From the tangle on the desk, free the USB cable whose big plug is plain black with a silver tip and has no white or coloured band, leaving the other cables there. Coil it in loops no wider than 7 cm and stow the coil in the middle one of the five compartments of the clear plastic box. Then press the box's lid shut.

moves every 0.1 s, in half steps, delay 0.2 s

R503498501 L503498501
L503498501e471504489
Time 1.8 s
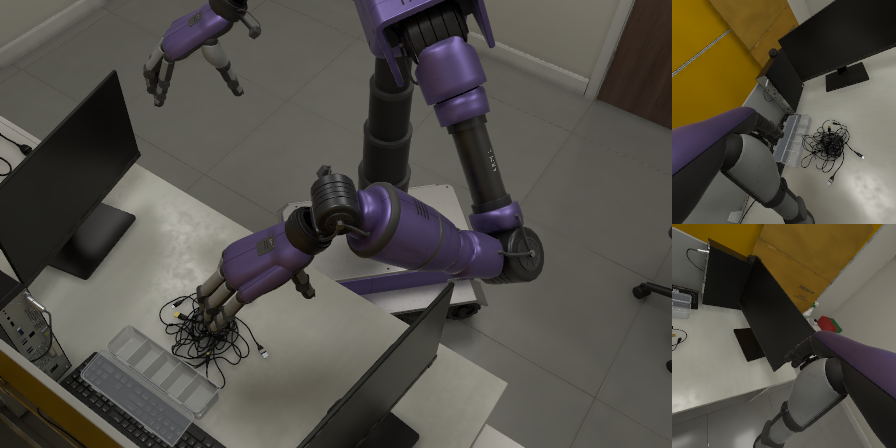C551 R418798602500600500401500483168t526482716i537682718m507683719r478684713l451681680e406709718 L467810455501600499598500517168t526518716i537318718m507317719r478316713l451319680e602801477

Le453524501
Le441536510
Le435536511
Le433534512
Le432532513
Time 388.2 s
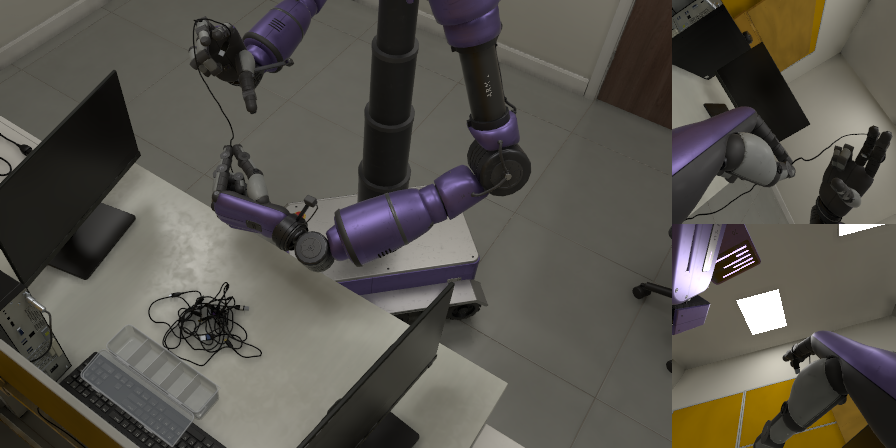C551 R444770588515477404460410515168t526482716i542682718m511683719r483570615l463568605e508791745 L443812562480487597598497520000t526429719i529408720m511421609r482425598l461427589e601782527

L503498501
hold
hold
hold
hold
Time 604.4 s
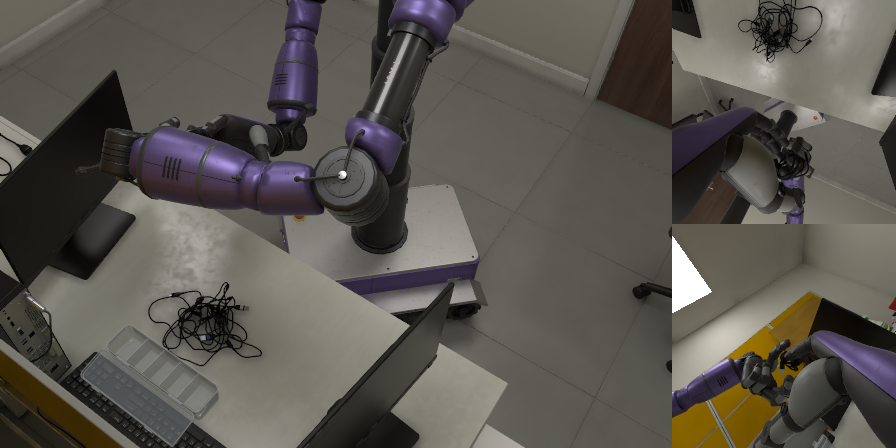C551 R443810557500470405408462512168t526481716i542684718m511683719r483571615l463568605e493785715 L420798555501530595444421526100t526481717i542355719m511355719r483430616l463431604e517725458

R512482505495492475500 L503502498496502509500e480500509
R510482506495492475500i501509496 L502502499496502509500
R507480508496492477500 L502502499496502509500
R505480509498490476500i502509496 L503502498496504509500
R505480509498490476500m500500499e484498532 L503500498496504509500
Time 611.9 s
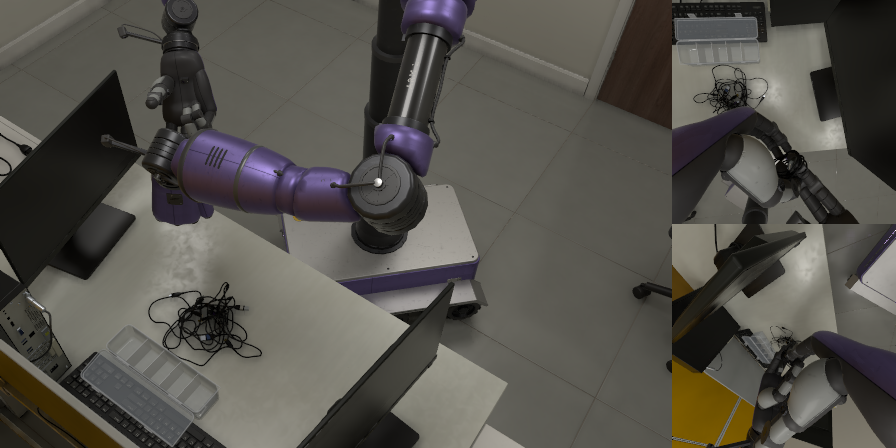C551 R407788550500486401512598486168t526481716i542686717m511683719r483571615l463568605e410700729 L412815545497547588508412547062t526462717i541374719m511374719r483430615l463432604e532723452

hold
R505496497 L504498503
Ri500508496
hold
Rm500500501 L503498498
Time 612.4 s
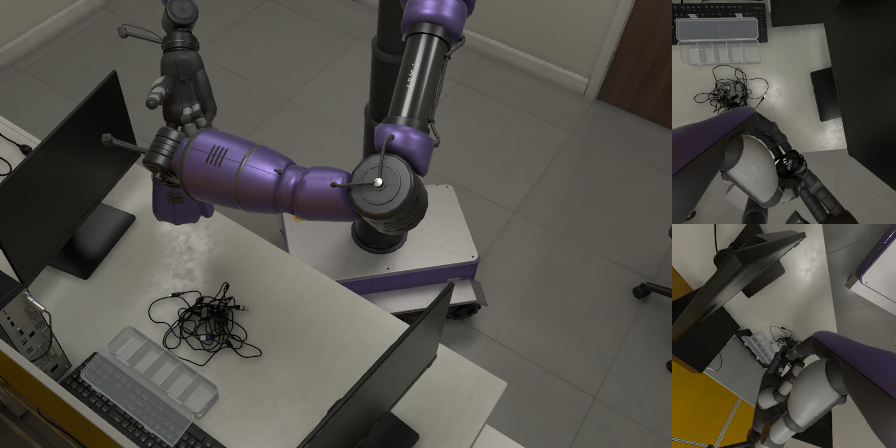C551 R407788549500486401512598486168t526481716i542686717m511683718r483571615l463568605e410699728 L412815545497547588508412547062t526462717i541374719m511374719r483430615l463432604e532723452

Ri501507497
hold
hold
Ri501505497 L503498501
Lm500501500
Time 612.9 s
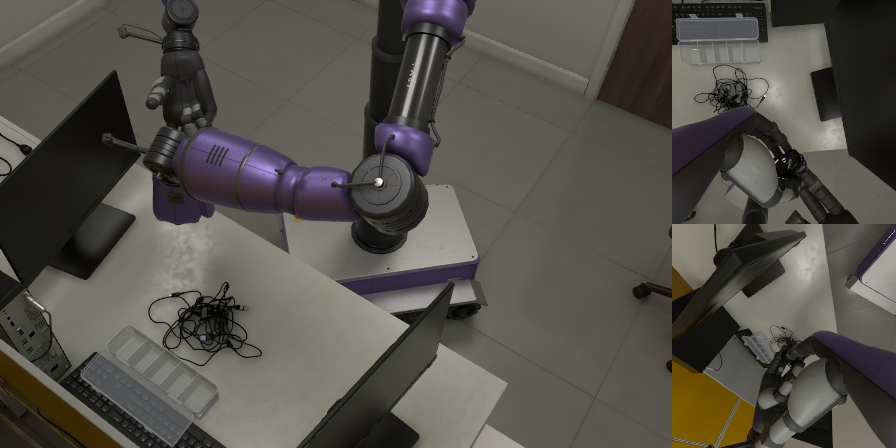C551 R407788549500486401512598486168t526481716i542688716m511684719r483571615l463568605e410699728 L412815545497547588508412547062t526462717i541374719m511374719r483430615l463432604e533723452

R504496500i501504498 Lt500492500i500508500m500509500
Lt500498500i500501500m500502499
Lt500489498i500504499m500505498r500500497l500499497
Ri501507497 Lt500498500i500504500m500504500r500500501l501500500
Li500503501m500503501r500500501l500500501
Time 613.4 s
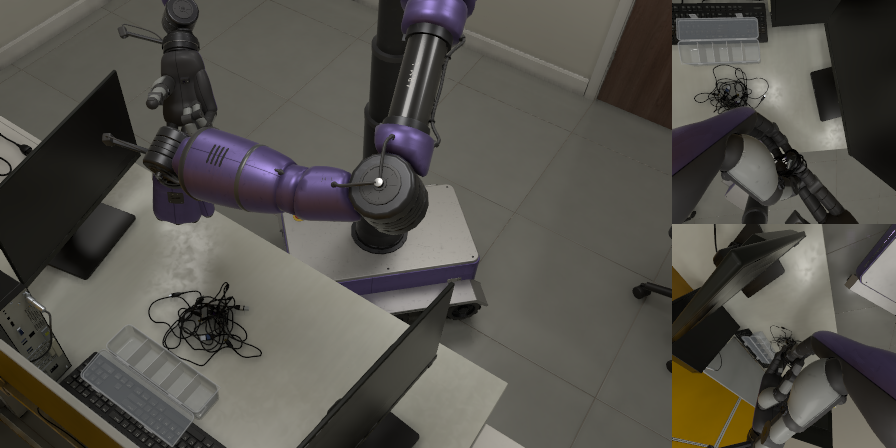C551 R407788549500486401512598486168t526481716i542685718m511683719r483571615l463568605e410699728 L412815545497547588508412547053t527457717i541377719m511378718r483430615l463431604e533723452

Lt500500501i500502501m500503501
Ri501504498 Lt500498500i500503500
Lt500501500i500501500m500501500
Ri500503498m499499500 Lt500492499i500505499m500504499r500500497l501500497
Lt500498500i500501500m500501500r499500500l501500500
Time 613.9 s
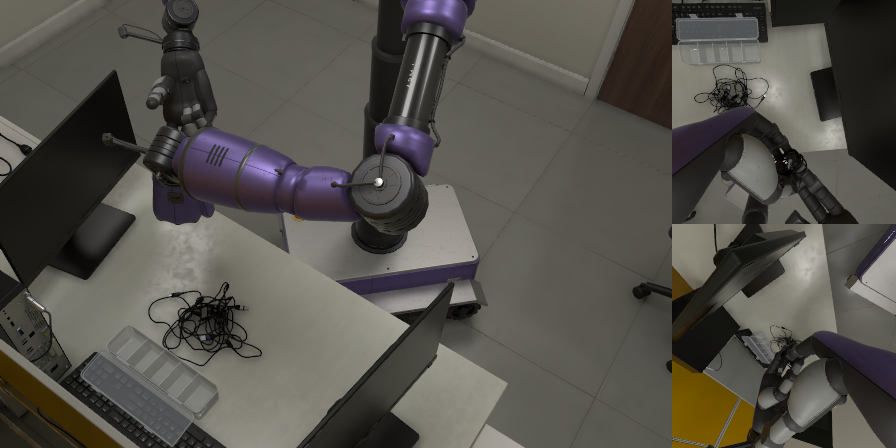C551 R407788549500486401512598486168t526481716i542683718m511683719r483571615l463568605e410699728 L412815545497547588508412547045t527455717i541383719m511383719r483430615l462431604e533723452

Lt500495499i500503499m500502499r500500499l501500499
Ri501507497 Lt501489498i499506499m500505499r500499496l500499496
Ri501508497 Lt500499500i500501500m500501500r500500501l500500501
Ri501509496 Lt500495499i500501500m500501500r500500498l500500498
Rm500498500 Lt499504501i501495501m500495501r500500504l500500503
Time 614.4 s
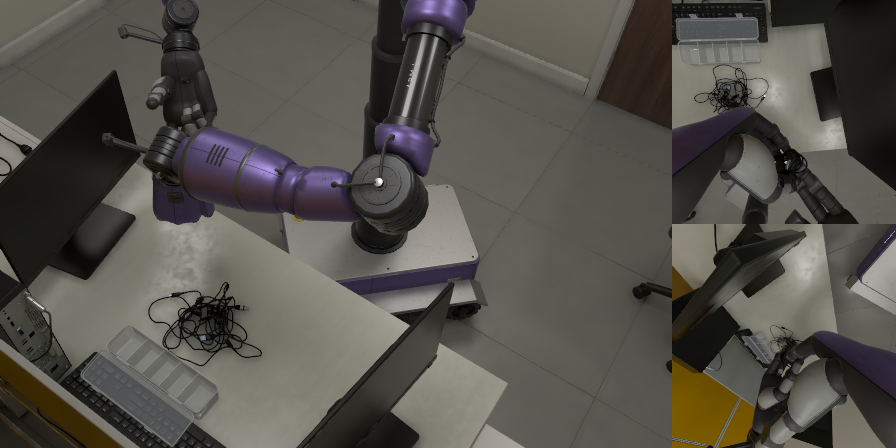C551 R407788549500486401512598486168t526481716i542684718m511684719r483571615l463568605e410699728 L412815545497547588508412547036t527450717i541388719m511388718r483430613l463431602e533723452

Ll501500502
R505496502502500499500i501507497 L503502501503500498500m500497501
R505496502506500499500m500498500 L503504501510500497500t500501501
R507498501512500500500 L503506501516500496500
R506498499514500501500 L503506501520500495500
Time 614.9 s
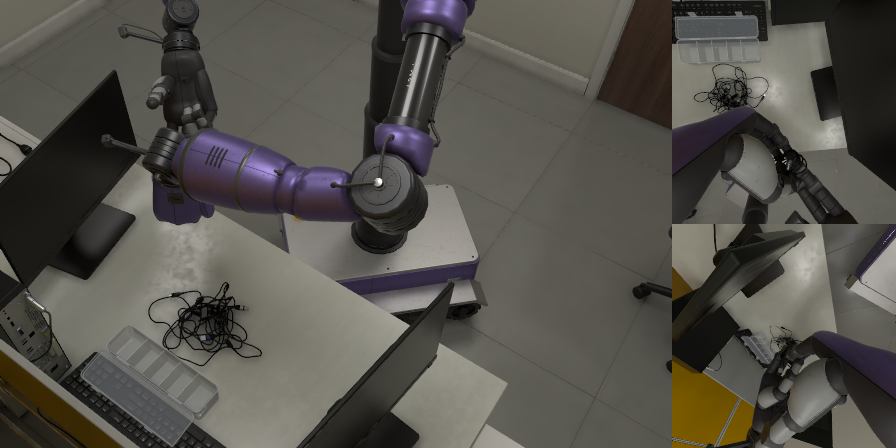C551 R408788550500488401512598488168t526481716i542685717m511683719r483571615l463568605e409697727 L412815546498544590507411544044t526454718i542384719m511383719r483429616l463431605e532724453

R509498500516498500500 L504508503523500496500t500498500
R508498502516500500500 L503508505523500496500e474530524
R508498502513500499500i500501499 L503506505520500498500t501497499
R507498501513500499500i500498500m500500501e504456454 L501504502515498498500t501496499
R505498502i500499501 L503502501510498497500t501496499
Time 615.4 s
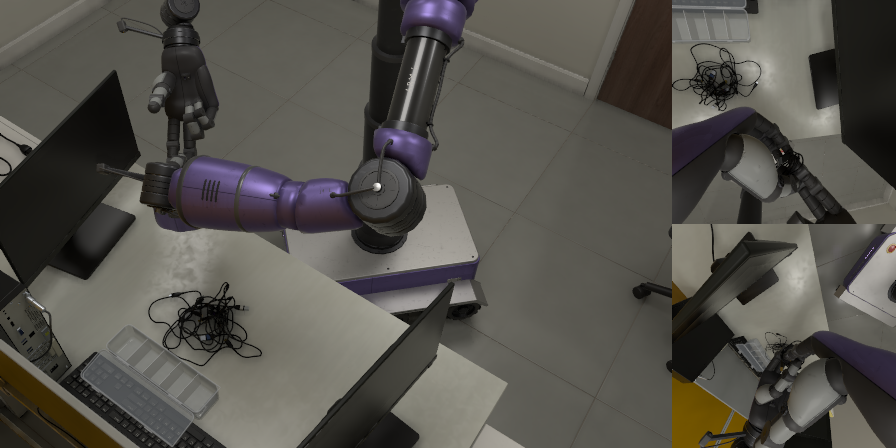C551 R409789550499499400512599499168t526481716i542685718m511682719r483571615l463568605e408678716 L413816547500525597503403525045t526455719i542384719m511384719r483429616l463431605e532728455

R505496502507498501500 Lt501496499
R505498502 Lt501496499
R503496501 L502498499498500501500
Rm499499499
Ri500499500
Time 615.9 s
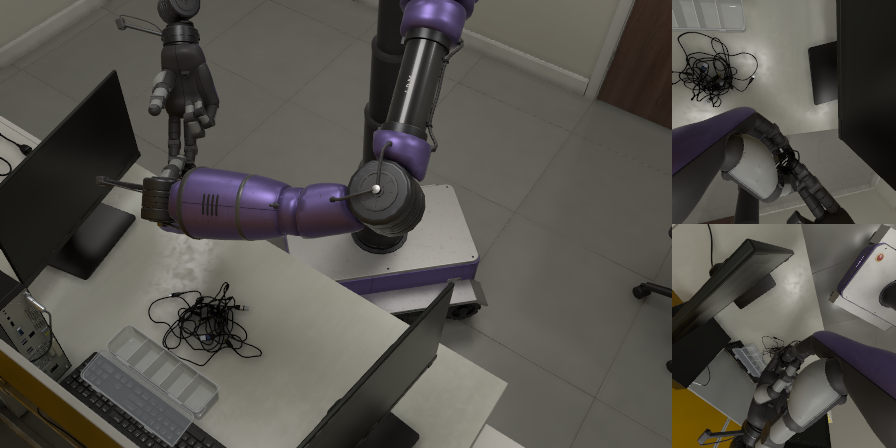C551 R409789550500503400512599503168t526481716i542683718m511683720r483571615l463568605e408670711 L413816548500521598501402521042t526452718i542384719m511383719r483429616l463431605e532730456

hold
L502498499
hold
R504496503499500498500i500500501 L502498499502500499500t501501499i500497500m500497500
R503496505497500499500 L501500497505500497500
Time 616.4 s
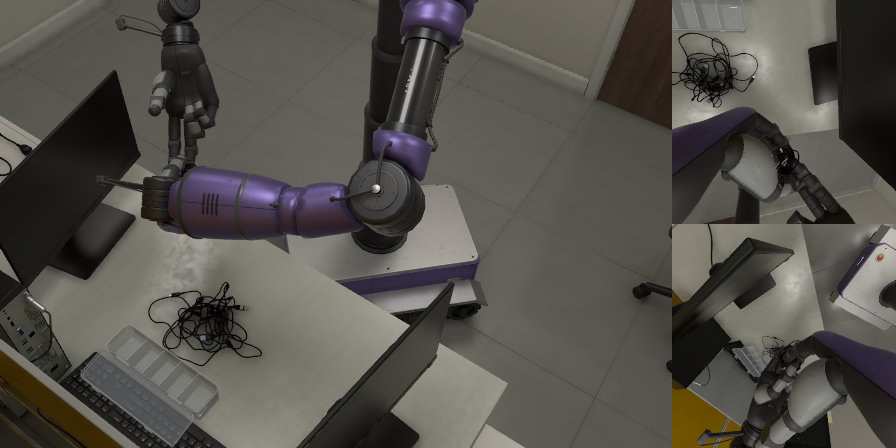C551 R409789550500503400512599503168t526481716i542682718m511683719r483571615l463568605e408670711 L413816548500521598502402521042t526453718i542384719m511383719r483429616l463431605e532730456

R503496510496500500500 L501502497509500495500t501502500
R503494510494500501500 L502502499511500496500
R505496509493500499500 L503502501511500496500
R505496509493500499500 L503500501509500495500
R504496507m501500500 L503500501505500497500
